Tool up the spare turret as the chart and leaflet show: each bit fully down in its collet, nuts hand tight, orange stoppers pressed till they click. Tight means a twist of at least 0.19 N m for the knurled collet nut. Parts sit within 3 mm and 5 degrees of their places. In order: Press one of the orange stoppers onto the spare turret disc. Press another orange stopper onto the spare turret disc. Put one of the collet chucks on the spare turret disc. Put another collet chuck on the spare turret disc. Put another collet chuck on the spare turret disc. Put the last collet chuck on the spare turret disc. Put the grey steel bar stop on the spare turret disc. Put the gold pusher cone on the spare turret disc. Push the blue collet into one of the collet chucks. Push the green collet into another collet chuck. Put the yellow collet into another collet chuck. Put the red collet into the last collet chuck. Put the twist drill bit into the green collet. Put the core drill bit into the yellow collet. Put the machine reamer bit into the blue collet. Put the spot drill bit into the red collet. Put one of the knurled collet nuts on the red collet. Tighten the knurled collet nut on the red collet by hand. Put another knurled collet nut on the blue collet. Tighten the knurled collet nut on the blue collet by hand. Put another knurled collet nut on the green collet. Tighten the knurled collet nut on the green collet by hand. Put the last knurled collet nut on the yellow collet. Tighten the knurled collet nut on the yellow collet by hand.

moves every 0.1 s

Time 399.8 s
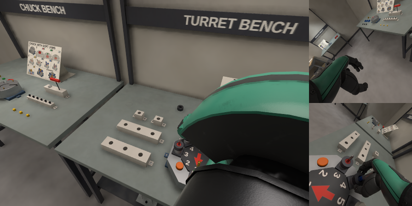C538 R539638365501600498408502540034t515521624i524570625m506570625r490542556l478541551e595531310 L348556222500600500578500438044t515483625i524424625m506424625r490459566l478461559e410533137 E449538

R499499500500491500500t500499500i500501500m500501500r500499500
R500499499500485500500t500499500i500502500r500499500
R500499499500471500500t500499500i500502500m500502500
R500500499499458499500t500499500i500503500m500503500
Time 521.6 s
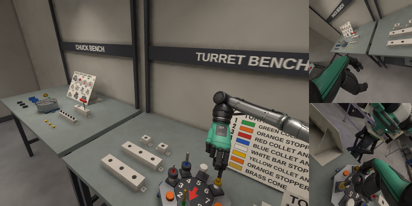C523 R558601352500600500463500407035t515521624i523571625m506570626r490543556l478542551e590548300 L384561321499600499516499401044t515483625i524424625m506424625r490459566l478461559e372544220 E492522

R511518504
R507517503
R504516501
R501513501
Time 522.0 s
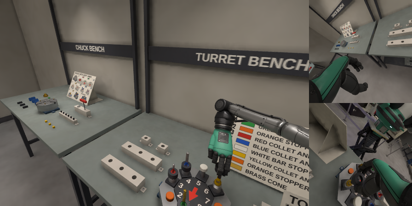C523 R561609353501600500463501407035t515521624i523571625m506570626r490543556l478542551e589550300 L384562322499600499516499401044t515483625i524424625m506424625r490459566l478461559e372544220 E492522

R500512500
R500512500
R500516500
R500521500
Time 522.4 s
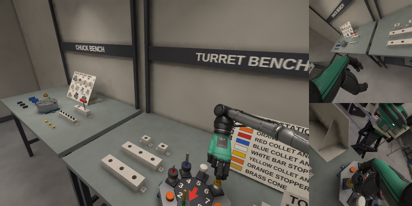C523 R562614354501600501463501407035t515521624i523571625m506570626r490543556l478542551e588552300 L384562322499600499516499401044t515483625i524424625m506424625r490459566l478461559e372544220 E492522

R500522500
R500518500
R499515499
R499512500501500500500
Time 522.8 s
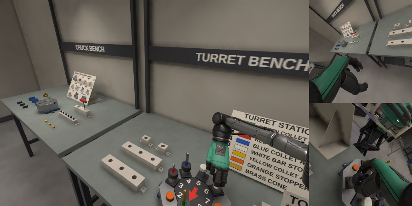C523 R561622353501600500463501407035t515521624i523571625m506570626r490543556l478542551e586556300 L384562322499600499516499401044t515483625i524424625m506424625r490459566l478461559e372544220 E492522

R500509500
R501506500
R500503500t502519496i500490498m500490496
hold
